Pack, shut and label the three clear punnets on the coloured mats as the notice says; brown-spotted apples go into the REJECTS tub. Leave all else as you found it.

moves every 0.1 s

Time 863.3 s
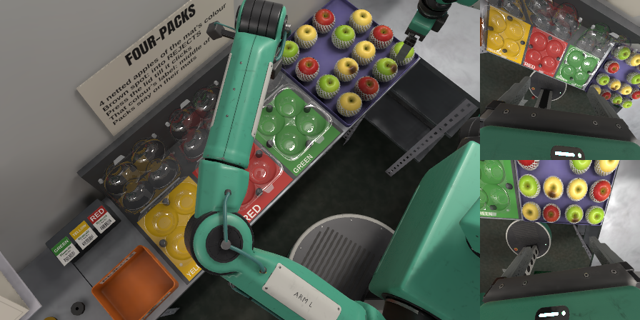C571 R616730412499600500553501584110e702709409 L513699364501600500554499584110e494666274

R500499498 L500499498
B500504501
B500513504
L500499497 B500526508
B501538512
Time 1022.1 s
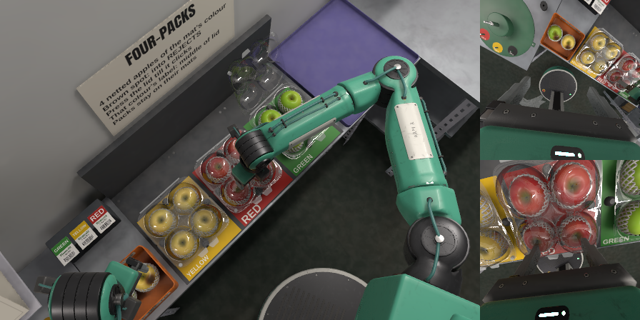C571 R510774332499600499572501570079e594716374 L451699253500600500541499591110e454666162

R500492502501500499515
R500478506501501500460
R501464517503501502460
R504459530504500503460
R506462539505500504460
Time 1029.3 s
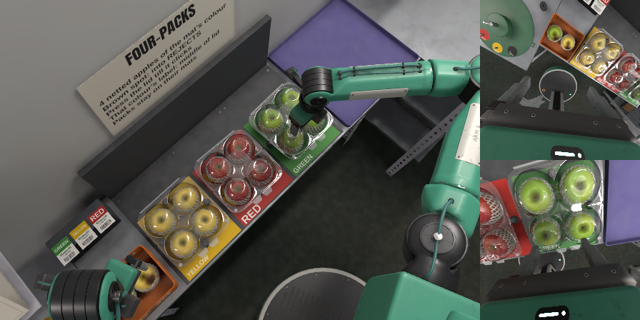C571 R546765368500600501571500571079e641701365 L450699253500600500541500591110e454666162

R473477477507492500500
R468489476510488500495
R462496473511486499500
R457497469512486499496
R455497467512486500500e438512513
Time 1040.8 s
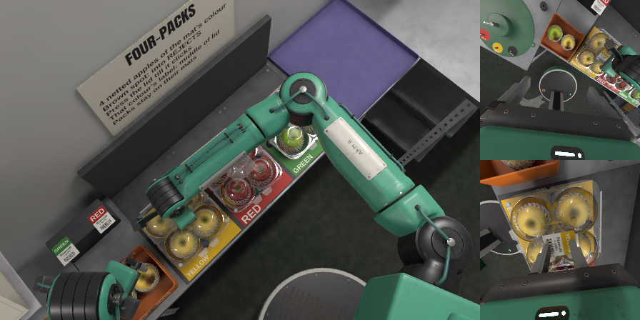C571 R462773303500600500430500572037e539702356 L450699253500600501541499591110e454666162

R501506500
hold
hold
hold
R503489497502500501500
R505477493504501503500
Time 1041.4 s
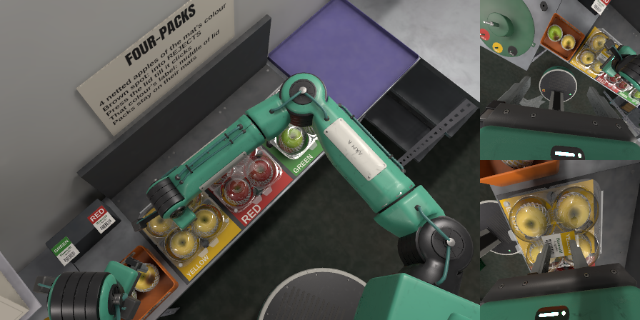C571 R462773303500600500430500572037e539702356 L450700253500600500541499591110e454666162

R505467485508500507500
R503468479511500511500e493476493
R492479482513500513500
R478492488514500513497
R468500492515500513500
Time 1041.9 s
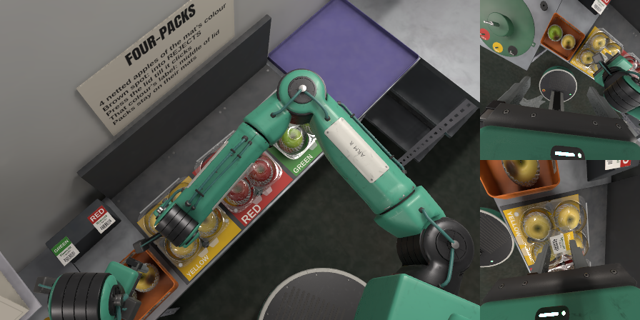C571 R461761296483597517433476570037e534693351 L451699253500600500541499591110e454666162

R464501492515500513500
R464501492514499514500
R465500491514499514500
R465501491514500514500e473500468
R464500491514500514497
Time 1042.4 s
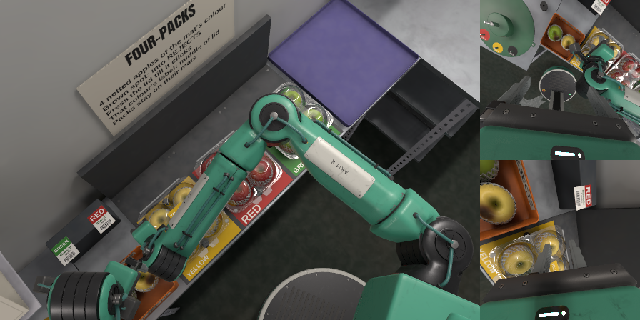C571 R440763291459581542444441558034e520692337 L450699253500600500541499591110e454666162

R465499491514499513500
R466500492514499513500
R468503496514500513500
R471506501513500512500
R477510508510499509500e488513480
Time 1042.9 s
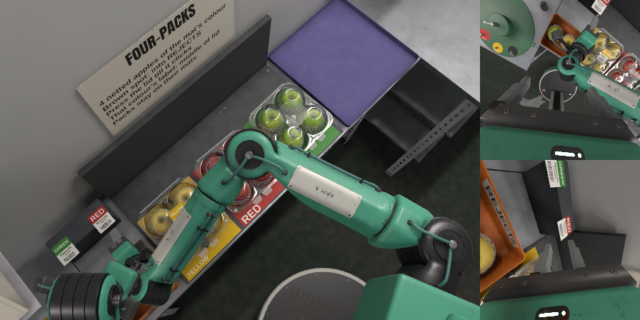C571 R422765288443557559460418541031e510696321 L450699253500600501541499591110e454666162

R484513512506499506500
R492508510503500504500
hold
hold
hold
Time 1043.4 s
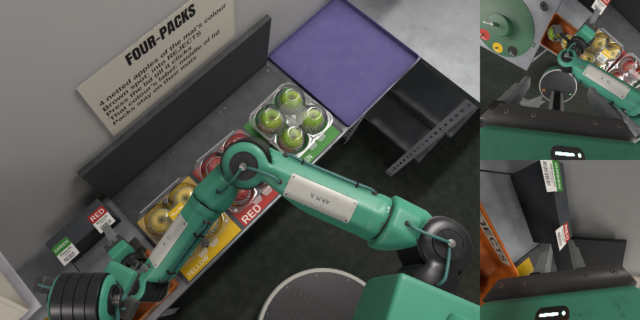C571 R417769291440550562466413536031e508699319 L450699253501600501541499591110e454666162

hold
hold
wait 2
R495504508
R488508515
R486510518
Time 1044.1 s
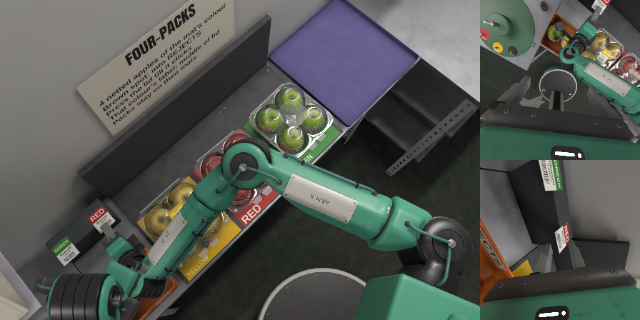C571 R415770294440550562466413536031e508701319 L450699253500600501541499591110e454666162

R489508514
R495505508
hold
hold
R501498499500500500469
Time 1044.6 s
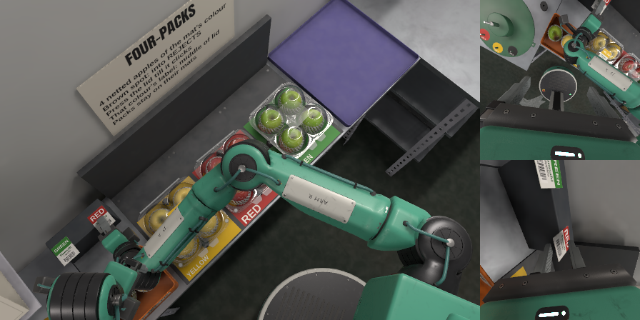C571 R411773297440550562466413536031e508703319 L450699253500600501541499591110e454666162

R501499500
hold
hold
R502500499
R503490497
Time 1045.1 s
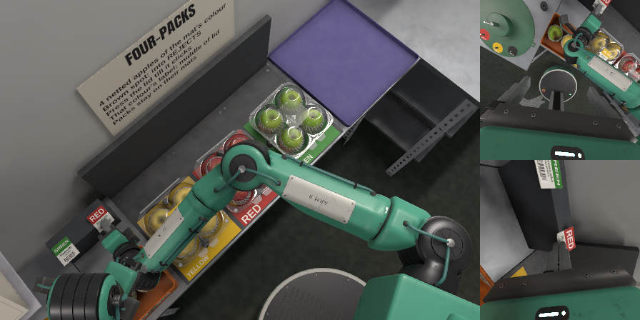C571 R411773297440550562465413536000e508703319 L450699253501600501541499591110e454666162

R506480495e500487500
R512474494
R518475493
R531479496
R543483502e515482523
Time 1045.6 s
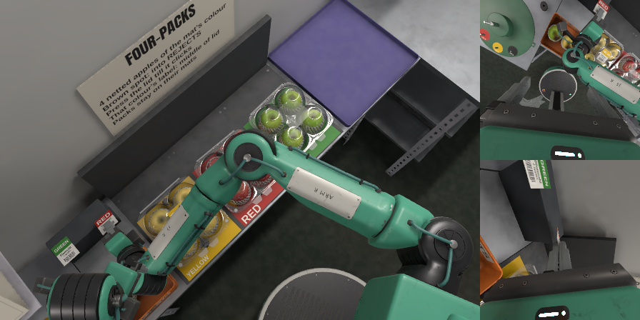C571 R419762295440550562465413536000e511694323 L450699252501600501541499591110e454666162

R550491512498500498500e521484531
R552497520497500497500e526489536
R553500526497501497500e529492537
R553501527497501497500e532494537
R552501527497501497500e535495537
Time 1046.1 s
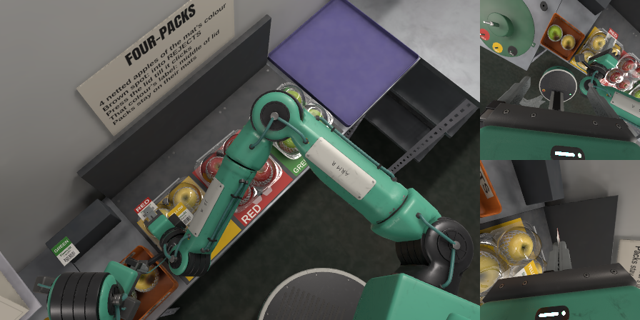C571 R445759305441554560462416539000e525687342 L450699253501600501541499591110e454666162

R552501526497500497500e538495536
R552501526497500497500e539495532
R552501526497501497500
R552501526497501497500
R551500526497500497500
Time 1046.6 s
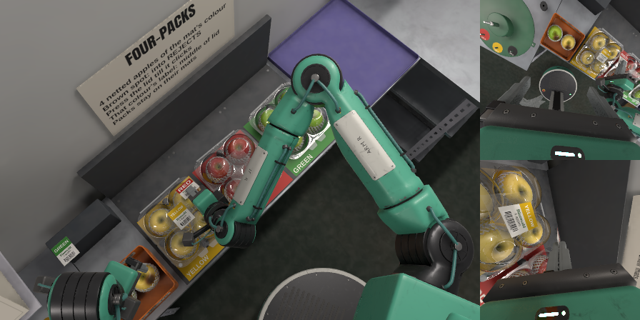C571 R472760319444560557458420543000e547685359 L450699253500600501541499591110e454666162

R552501526497500497500
R551501525497501497500e559512527
R551501524497501497500e564517524
R549502524498500497500e570524521
R538505518499500498500
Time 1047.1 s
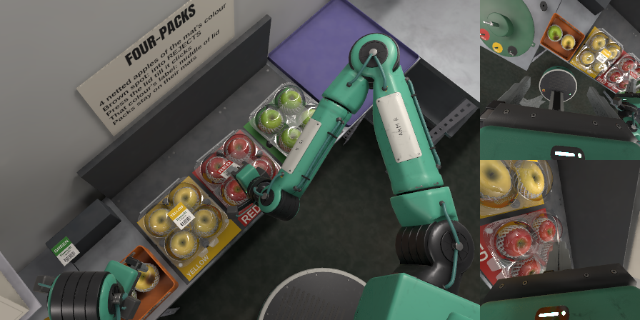C571 R498760333447566554454425547000e581692373 L450699253500600500541499591110e454666162

R526508512499500498500
R512506504
hold
hold
R500499499
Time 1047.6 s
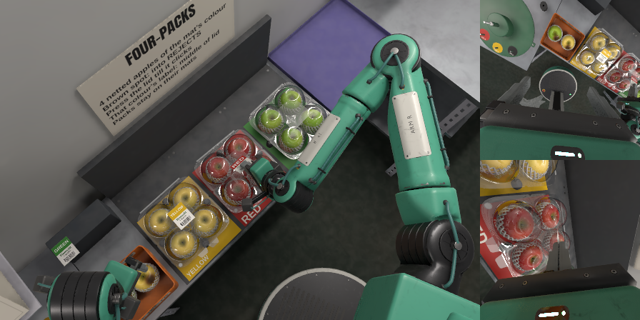C571 R504763336448567553453426548000e590695374 L450700253501600500541499591110e454667162

hold
hold
hold
R500498498
hold
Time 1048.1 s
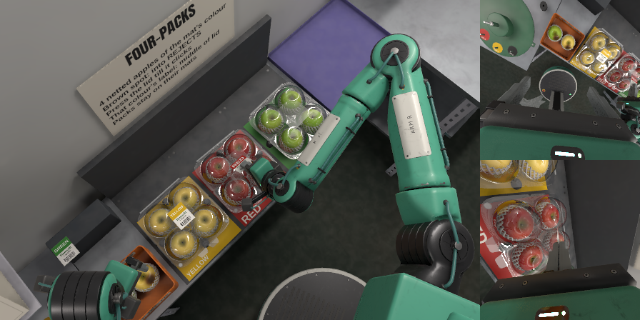C571 R504762336448567553453426548000e590695374 L450699253500600500541499591110e454666162

R500499498
hold
hold
R497507503497500497500
R494514507493500494500
R495515507489501490500
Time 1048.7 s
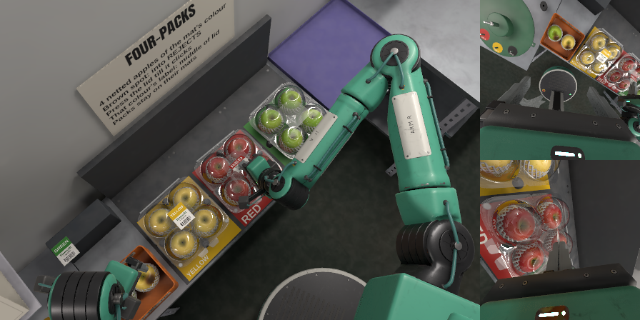C571 R503766338451572550450430551000e590695374 L450699253500600500541499591110e454666162

R497512504487501488500
R499508500486500487500
R500506499486500487500
R500504499486500487500
R500505499486500487500e494493499
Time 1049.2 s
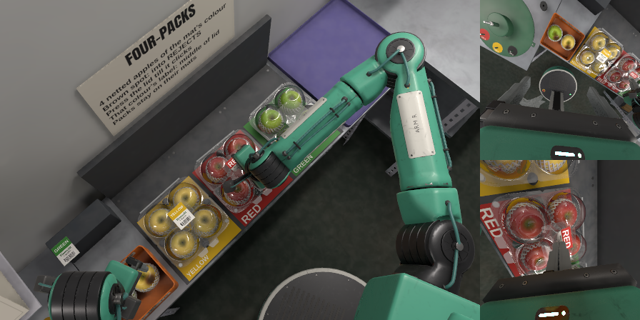C571 R502770339471591530437458565000e591693374 L451699253500600500541499591110e454666162

R500505500487500488500
R499504501487500488500
R500504501487501487500
R500503501487501487500
R500502500489500489500
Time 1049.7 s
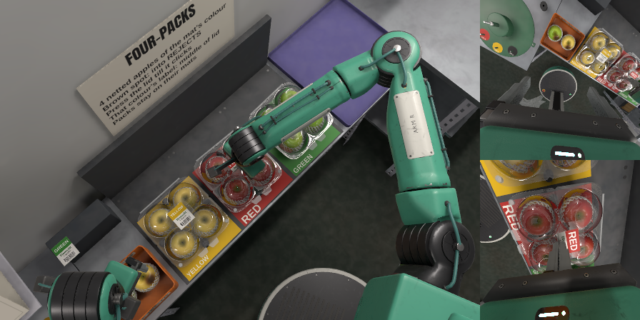C571 R502772338494600506431492572000e587691374 L450699253500600500541499591110e454666162

R500501500492500492500
R501503500496500496500
R501505500499500499500
R501504500
hold
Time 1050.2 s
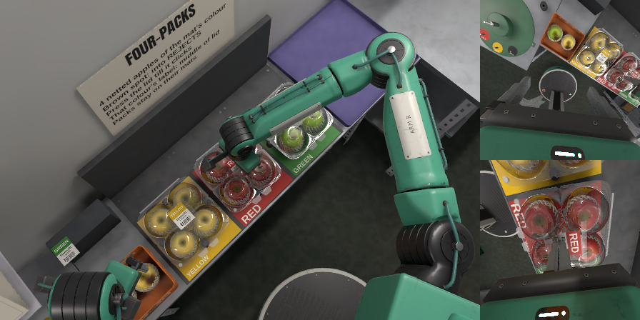C571 R502773338502600497430504572000e585692374 L451699253500600500541499591110e454666162

hold
R501504500501500499513
hold
hold
R501502500
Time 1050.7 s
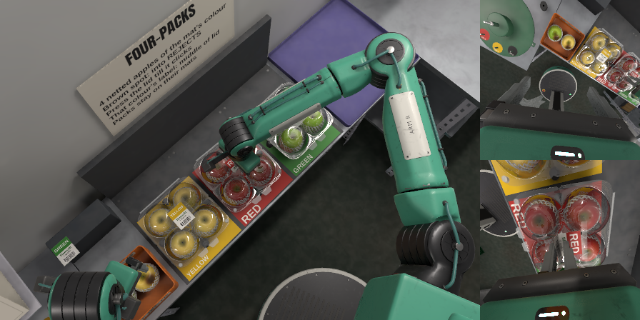C571 R502774338502600497430504572013e585692374 L450699253500600500541499591110e454666162

R501501500501500500513
R502497499502500502500
R502493499503500503516e501495499
R502492498
hold
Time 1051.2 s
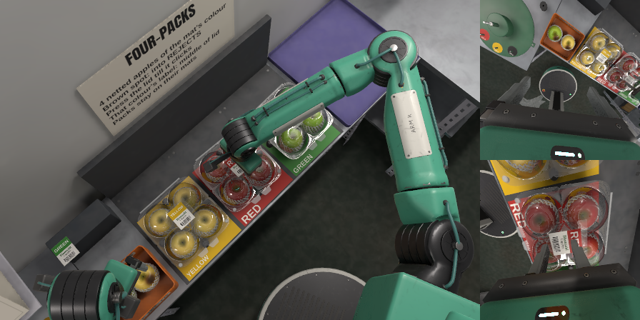C571 R502772338500600500430500572042e586691374 L450700253501600500541500591110e454666162

hold
R500499499500500500495
R496500504
R493502507
R494505506
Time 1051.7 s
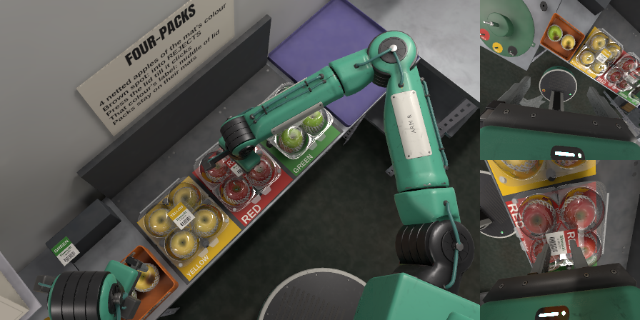C571 R501772340500600500430500572037e585691374 L450699253500600500541499591110e454666162

R498507502
R501505500
hold
hold
hold
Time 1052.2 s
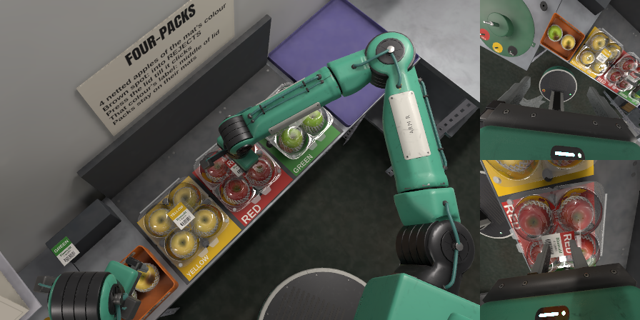C571 R500774341500600499430500572037e585692374 L450699253500600500541499591110e454666162

R503491496502500501500
R505479493503500502500
R505468483506500506500
R503466473509500509500e501485498
R487477469511500510500e479485495
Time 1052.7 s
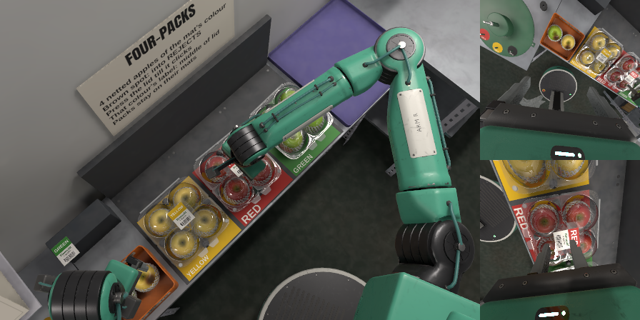C571 R502762333490599510431486571037e588688373 L451699253500600500541500591110e454666162

R468490470510500509500e457488491
R456500471509500507500e443489486
R453501471508500507497
R454500470508500508497
R456499470507500508500
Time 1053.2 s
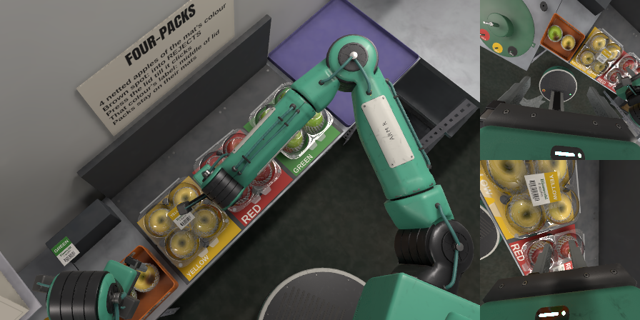C571 R479762318477594525435466568034e562683366 L450700253501600500541499591110e454666162

R455499469508500508500e445497472
R454500470508500507500e447497469
R454501470508499507500e451501468
R454500470507499508500e453502464
R455499471507500508500
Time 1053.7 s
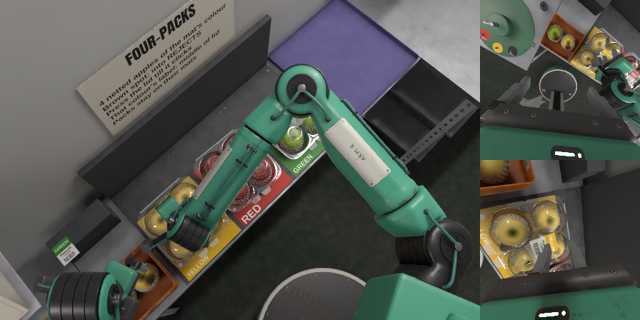C571 R455763302465586536440450562034e535682350 L450700253501600500541499591110e454666162

R455499470508500508500
R455499470508500508500
R455498471508499508497e464509458
R455499470508499507500e466507454
R455499470508500507500
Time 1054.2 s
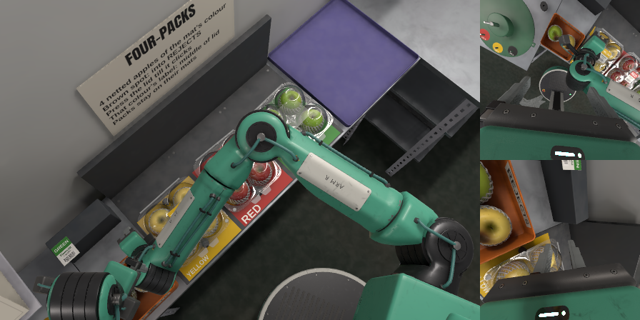C571 R431763286455576547447434554031e515685328 L450699253500600500541499591110e454666162

R455498470508500508500
R455498471508499508500
R455498471508499508500e477517447
R455498472508500508500e480519444
R457501478508500508500e484525447
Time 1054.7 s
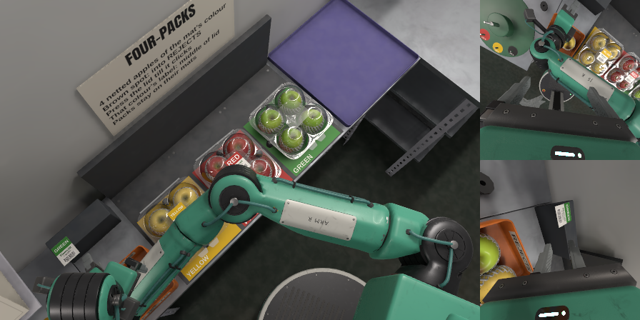C571 R407764270446562557457421544031e502693301 L450699253500600501541499591110e454666162

R461505486509499509500e489532455
R471510499508499508500e494536473 Le500501502
R483511509506499506500e498534489
R493507511
hold
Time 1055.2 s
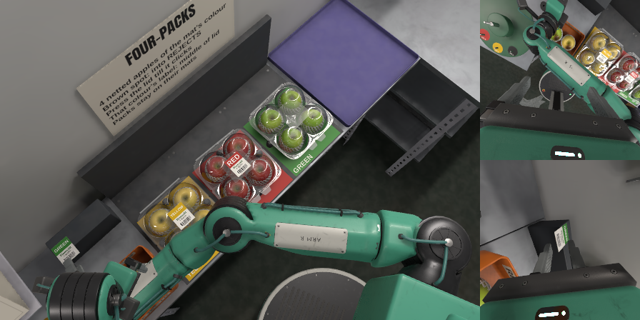C571 R395769270440551562465414536031e499707288 L450699253501600500541499591110e454666162

R501499502501500501500
hold
hold
hold
hold
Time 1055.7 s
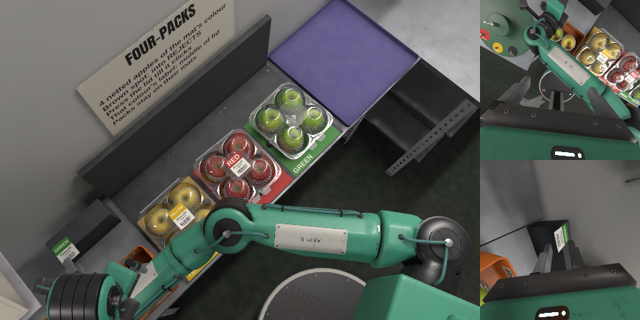C571 R395769270440550563465413536031e499707288 L450699252501600501541499591110e454666162

R502499502
R503499503
hold
hold
hold
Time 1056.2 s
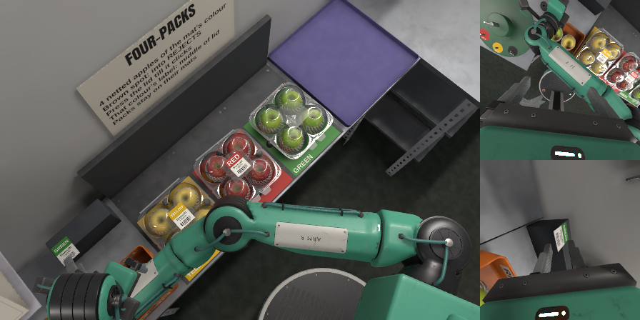C571 R395769270440550563465413536031e499707289 L450699253501600501541499591110e454666162

R498503507
R495508512
R493510515
R493508512
R496503507
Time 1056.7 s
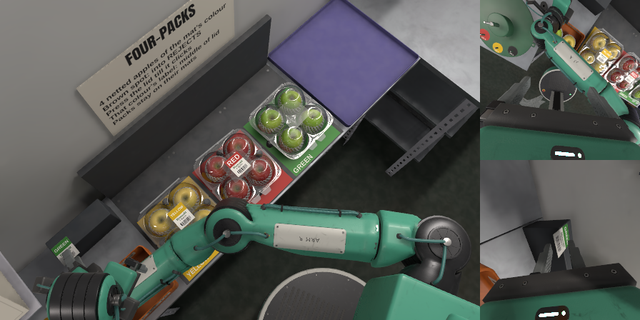C571 R392773276440550563466413536031e499711288 L450700253501600501541499591110e454666162

hold
hold
R502499501500500500469
R502499501
hold
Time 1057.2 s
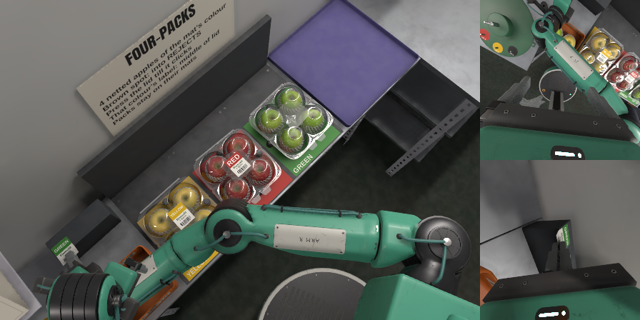C571 R391772276440549563466413536000e499711288 L450699252500600501541499591110e454666162

hold
R503500499
R505492497
R508482495
R513475493
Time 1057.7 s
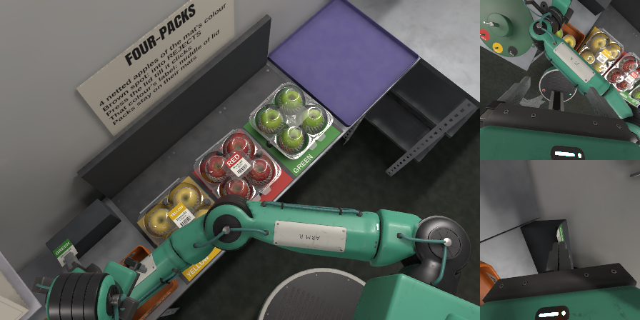C571 R393768275440549563466413535000e499708290 L450700253501600501541499591110e454666162

R519474494e501478513
R531479498e505474523
R542483506499500500500
R548490518498500499500
R549497528498501498500
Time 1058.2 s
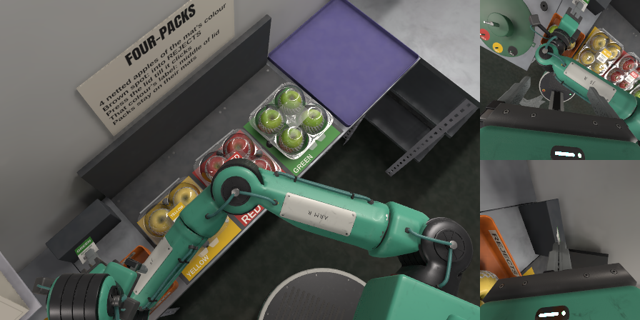C571 R412759278440551561465414536000e503695305 L450699252501600501541499591110e454666162

R549500534498501498500e520485547
R547501535498501498500e522485544
R548501535
R547501534499501498500
R548501535498500498500
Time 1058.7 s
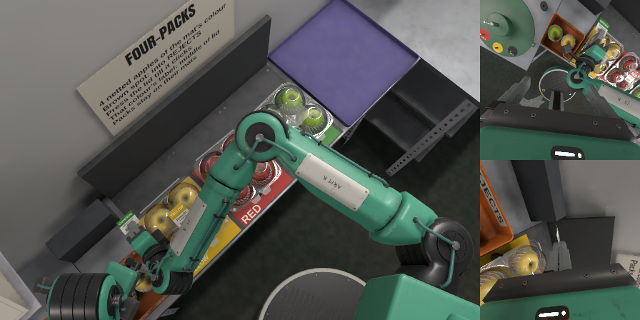C571 R436759296441554560463416539000e515688329 L450699253501600501541499591110e454666162

R547501535498500498500e531492539
R548501535e533492537
R547500533499501498500e535495536
R547500534498501498500e539495536
R547501534498501498500e542495535
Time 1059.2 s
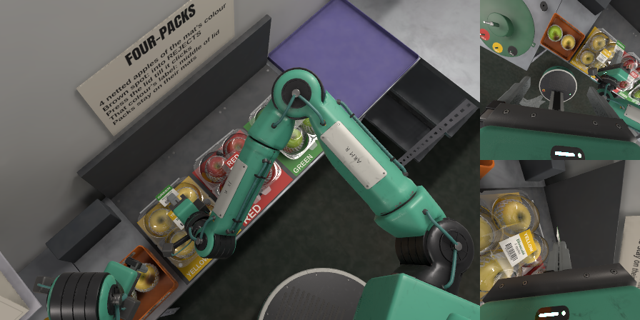C571 R460759314443557559461418541000e534684350 L450699253501600501541499591110e454666162

R548501534499500498500e545496533
R547501532499500498500e550507534
R547501532498501498500e556515534
R546501532e561520532
R547500533499500499500e569520529
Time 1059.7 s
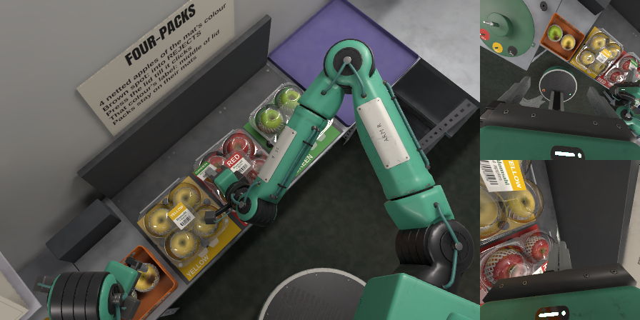C571 R484760332444560557459420543000e562688367 L450699253500600500541499591110e454666162

R548500533499500498500e572517523
R547500533499500498500e576518517
R546500532498500498500e579518510
R546501532e582521503
R546500532499501499500e582521496
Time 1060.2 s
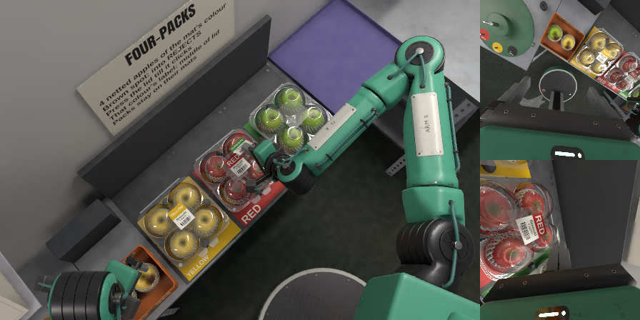C571 R508760350445563556456422545000e604698375 L450700253500600500541499591110e454666162

R547500532499501499500
R546499532499500499500
R547500532498500498500
R546500531
R546500531499501499500e565516463
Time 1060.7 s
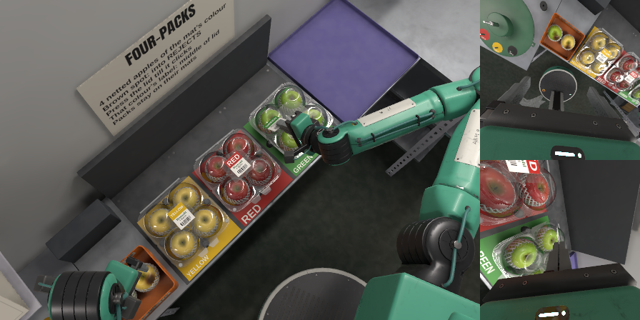C571 R532760368447565554455424547000e646707363 L450699253500600500541499591110e454666162

R544501530499500499500e556516461
R534504523499500499500e540510470
R522507515e520503483
R510506507
hold
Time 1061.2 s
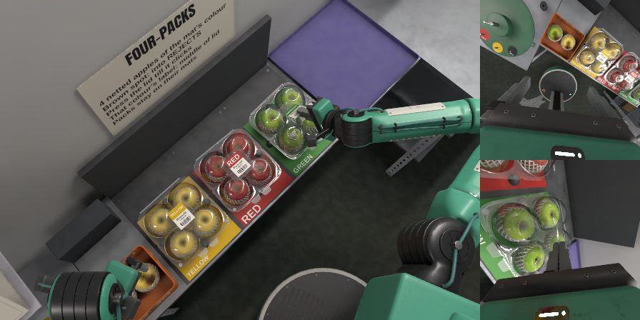C571 R544763378448566554454425548000e665711349 L450699253500600500541499591110e454666162

hold
hold
hold
R501499499499500500500
R499503501498500498500
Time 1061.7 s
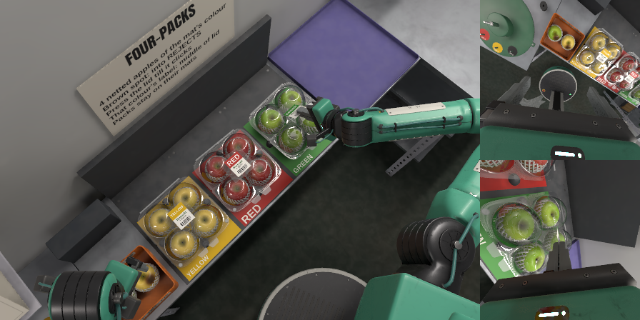C571 R544763378448567553454426548000e665711349 L450699253500600500541499591110e454666162

R495510504495500495500
R494515506491500492500
R495513505489500489500
R498509502487500487500
R500506500486500487500
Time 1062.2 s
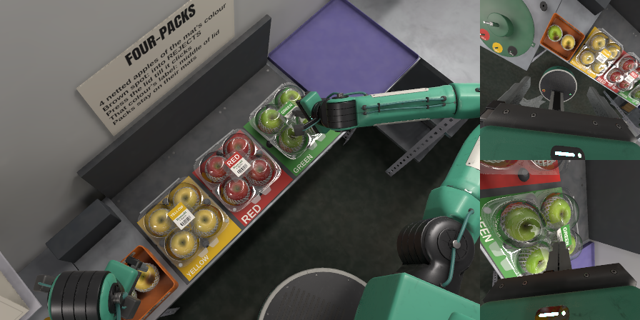C571 R542770380462584539442446560000e656708356 L450699253500600500541499591110e454666162

R500506500486501487500
R501505499486500487500
R501503498487500487500
R501502498487500487500
R502503498486501487500
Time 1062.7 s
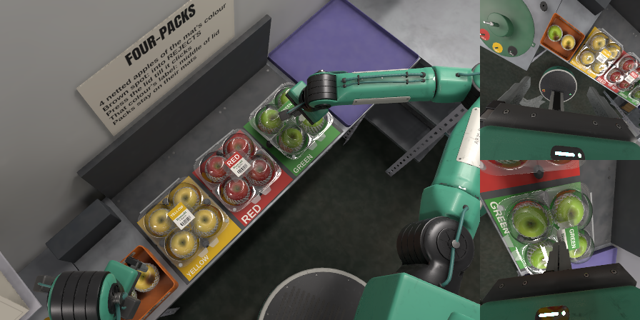C571 R541771380484597516432477570000e645705364 L450699253500600500541499591110e454666162

R503504498486501487500
R503504497487500487500
R504504496489500489500
R504506496492500492500
R505509496
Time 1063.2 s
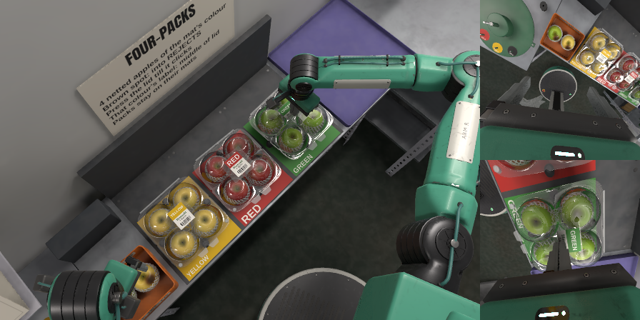C571 R541772381501600498430502572000e634703369 L450700253500600500541499591110e454666162

R505510496
R505510496
hold
hold
R505508496499501498513
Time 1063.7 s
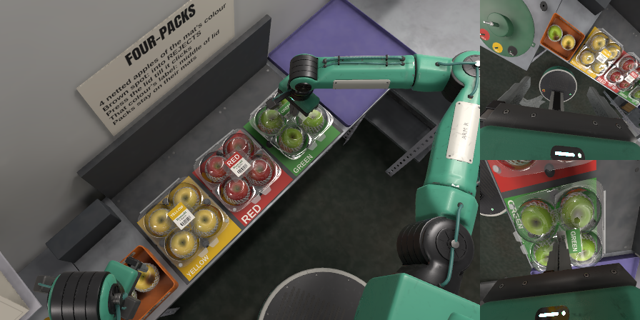C571 R541772381500600498430502572000e633703369 L450700253500600500541499591110e454666162

hold
R504506497500500498500
hold
R503501498501500500512
R504496497502500501500
